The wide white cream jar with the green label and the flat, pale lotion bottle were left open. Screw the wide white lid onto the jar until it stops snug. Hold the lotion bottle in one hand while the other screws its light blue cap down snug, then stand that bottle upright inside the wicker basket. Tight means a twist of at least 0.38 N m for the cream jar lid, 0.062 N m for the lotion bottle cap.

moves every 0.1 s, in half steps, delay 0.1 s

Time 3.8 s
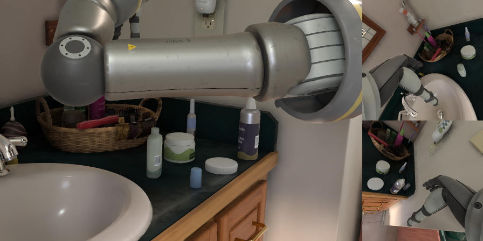C515 R574541578500600500449500586081t513490603i518589604m503590605r489590602l476588586e652522595 L476535532500600500551500414080t513510603i518411604m503411605r489410602l476412586e468534448

hold
R504508501496500502500e515500497 L504504508500498500500
R512522501489500504500e539502489 L511510521500494500500
R522544502480498510500e566520480 L524522547500488500500
R532564502471498515500e590540469 L538534572500482500500
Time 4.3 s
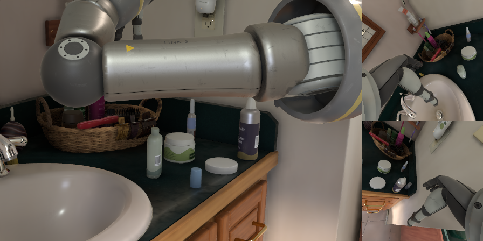C515 R575544578498600495449503586081t513490603i518589604m503590605r489590602l476588586e656522594 L477536535500600500554500416080t513510603i518411604m503411605r489410602l476412586e467535451

R532576502464498517500 L546548591500478500500t500497501i500502501m500501500r500501500l500501500e498522610
R526576500461498518500 L548556598500476500500t500491502i500504501m500503500e505512608
R512572491463500519500 L546566591500476500500t500497501i500502501m500501500r500501500e512506595
R497570485466500521500 L545578583500478500500t500502500i500499500e518518585
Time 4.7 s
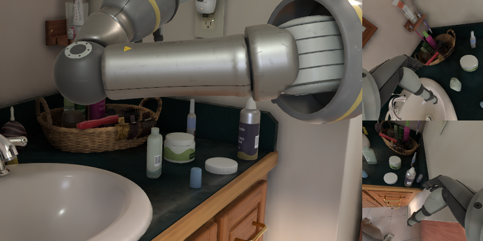C515 R580558577488595472446518583081t513490603i518589604m503590605r489590602l476588586e674532587 L486545552500600499565499424080t513507604i518413605m503412605r490411602l477413586e467540472

R480566480471502528500 L541588577502478501500e524534580
R464560477476504532500 L537594577500478500500
R452552470480506535500 L536592574500480500500
R443548466482506537500 L538592572500480500500
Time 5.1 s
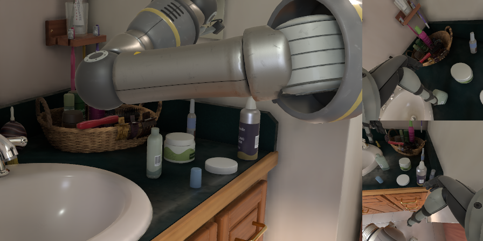C515 R575573572467580451443525578081t513490603i518589604m503590605r489590602l476588586e682539581 L495566571500600499578499438080t513509604i518413605m503412605r490411602l477413586e472546490

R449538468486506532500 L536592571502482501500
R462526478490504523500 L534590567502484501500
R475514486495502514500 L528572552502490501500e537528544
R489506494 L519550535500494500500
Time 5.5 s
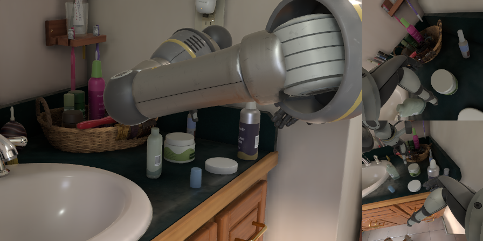C515 R565580566450567445441520578081t513490603i518589604m503590605r489590602l476588586e680548581 L503585586500600499585500448080t513509604i518413605m503412605r490411602l477413586e482556505

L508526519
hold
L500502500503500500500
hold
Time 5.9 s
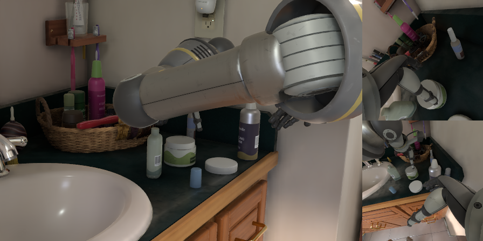C515 R564580565449566445441520578081t513490603i518589604m503590605r489590602l476588586e679549581 L505590589500600500586500450080t513509604i518413605m503412605r490411602l477413586e486558509

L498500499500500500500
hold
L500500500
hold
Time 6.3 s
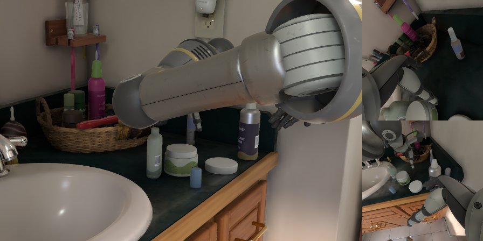C515 R564580565449566445441520578081t513490603i518589604m503590605r489590602l476588586e679549581 L505590589500600500586500450080t513509604i518413605m503412605r490411602l477413586e485558509

L501500498500502500500
L500500490500512500500
L500500477500526500500
L502498458500544500500
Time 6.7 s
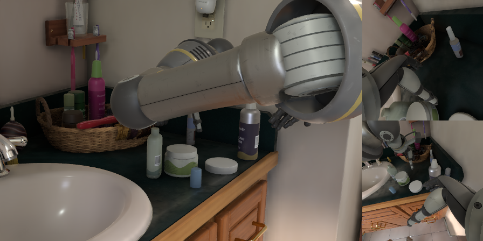C515 R564580566449566445441520578081t513490603i518589604m503590605r489590602l476588586e679549581 L505590588500600500583500444080t513509604i518413605m503412605r490411602l477413586e485558507

L503498447500558500500
L503498441500564500500e453482410
L504498440500564500500
L503498441500564500500
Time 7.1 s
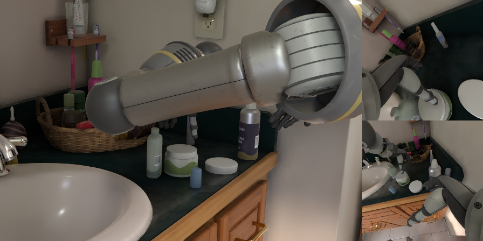C515 R564580565449566445441520578081t513490603i518589604m503590605r489590602l476588586e679549581 L505590577499600500553500415080t513509604i518413605m503412605r490411602l477413586e476557492

L503500444498562499500
L502500458500548497500
L501500473501532498500
L501500488
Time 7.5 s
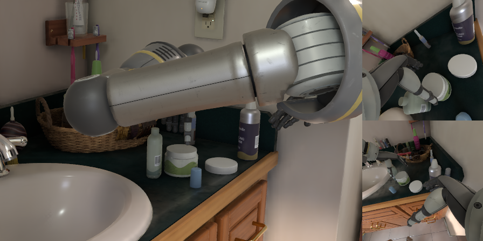C515 R564580565449566445441520578081t513490603i518589604m503590605r489590602l476588586e679549581 L506590566500600500516500401080t513509604i518413605m503412605r490411602l477413586e470553475

L501498496500504500500
hold
hold
hold
R494508495499506507500 L500518500
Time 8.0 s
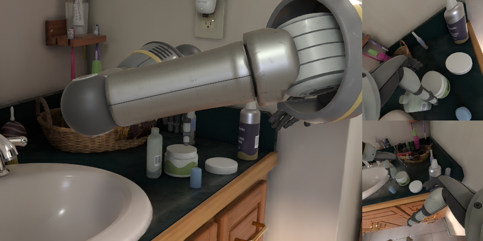C515 R564580565449566445441520578081t513490603i518589604m503590605r489590602l476588586e679549581 L506589565500600501512501401080t513509604i518413605m503412605r490411602l477413586e470552472

R486516489498512516500 L501532498t500497501i500501500m500502500r500502500l500516506
R478522480496516525500 L500540497t500494501i500505500m500505500r500505500l500519506
R476524476495520529500 L498534499i500504500r500505500l501517504
R480520480496518525500 L500522500t500495500i500501499m500505500r500505500l501509501
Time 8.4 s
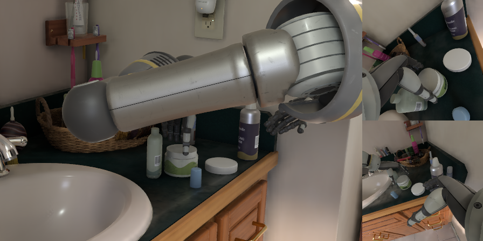C515 R560583563436558449446514583081t513490603i518589604m503590605r489590602l476588586e679555579 L506596565500600500512500401075t513505605i517418606m503415605r490414602l476429591e470554472

R484516485497512520500e499560469 Lt500496500i500498499m500505500r500505500l500506500
R485512486498510516500e497570458 Lt500496500i500497498m500505500r500505500l500506500
R485514486498510516500e497598429 Lt500496500i500492498m500505500r500505500l500505500
R484514485498512519500e492624390 Lt500496500m500505500r500505500l500505500
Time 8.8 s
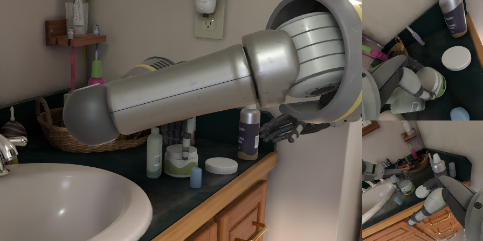C515 R556586559424546454452509587081t513490603i518589604m503590605r489590602l476588586e678569572 L506598565500600500512500401066t513500605i517421607m503421605r490421602l477437591e471555472

R484518485498514519500e482632357 Lt500496500m500505500r500505500l500505500
R484522485495516519500e472616340 Lt500499500i500498499m500501500r499500500l499498501
R481526483494518524500e457600320 Lt500484500i500508502m500504500r500499500l500481499
R476528476495520529500e444580305 Lt501470497i500515503m500508499r500498500
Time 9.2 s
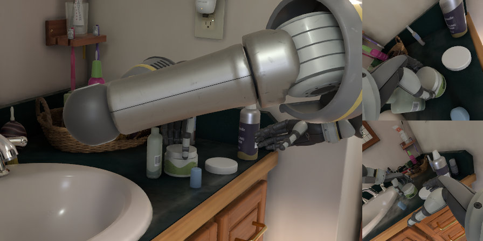C515 R552589556414533461460505592081t513490603i518589604m503590605r489590602l476588586e675594545 L506598565500600500512500401067t513498605i517414605m503423605r489424602l477439592e471555472

R472530474497522530500e436554311 Lt502464494i500519503m500511499
R470530474496524532500e436526337 Lm500516499
R473528476495520529500e446508377 Lt501468493i499517501m501519498r500502500l500501501
R479522478497516523500e459500415
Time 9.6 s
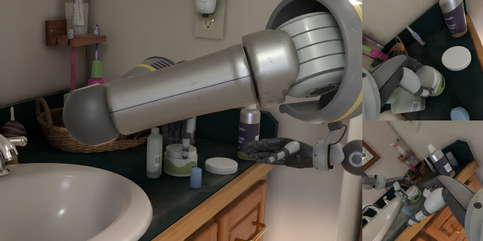C515 R546595552404511475475501597081t513490603i518589604m503590605r489590602l476588586e663606507 L506598565500600500512500401058t514491605i518420607m503421605r489423602l477422591e471555472

R485514486498512516500e474498452 Lt501468492
Re488498480 Lt501467492r500502500
hold
Lr500505500
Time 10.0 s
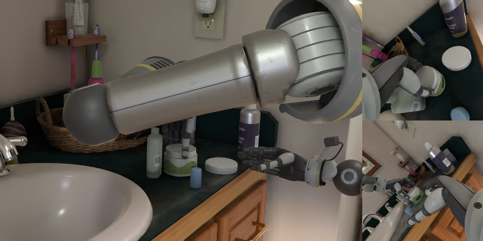C515 R543597549402501482482500598081t513490603i518589604m503590605r489590602l476588586e657606494 L506598565500600500512500401058t513492605i518422607m503421605r489424602l477425592e471555472

hold
hold
L507492498500498500500
L518482499500492500500
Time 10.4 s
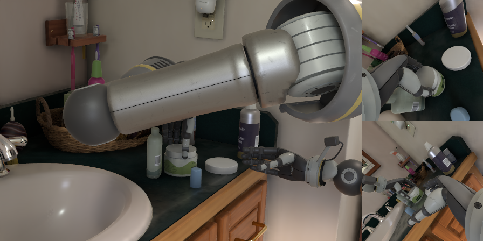C515 R543597549402502482482500598081t513490603i518589604m503590605r489590602l476588586e657606494 L506598565500600500512500401058t514492605i518422607m503422605r489425602l477425592e471555471

L534468496500482500500e502496527
L553454488500472500500e505496542
L560452478500458500500
L560456471500444500500
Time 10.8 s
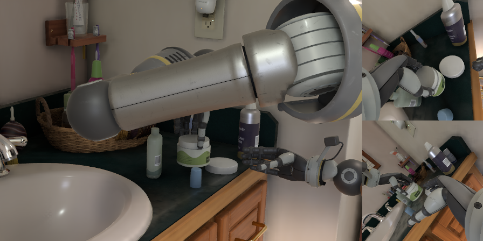C515 R543597549402502482482500598081t513490603i518589604m503590605r489590602l476588586e657606494 L515590563500600501528500404058t514492605i518422607m503422605r489425602l477425592e471555476

L560462465498434499500
L562462462498432499500e536500601
L559468467500440500500e522438606
L546478473499450502500e512382595
